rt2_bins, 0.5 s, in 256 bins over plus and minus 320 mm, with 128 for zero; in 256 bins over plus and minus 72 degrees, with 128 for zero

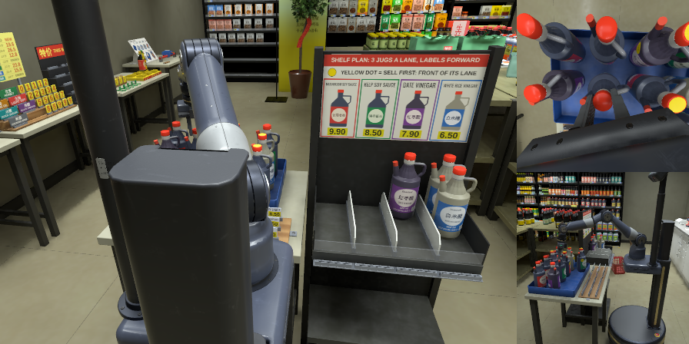R 672 293 230, 19 6 -98, 34 -94 1, 31. Base. Camera -478 -140 642, 89 16 -44, 16 -99 -2

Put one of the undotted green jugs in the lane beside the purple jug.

0 102 121 158 128 128 125 255 128 128 128
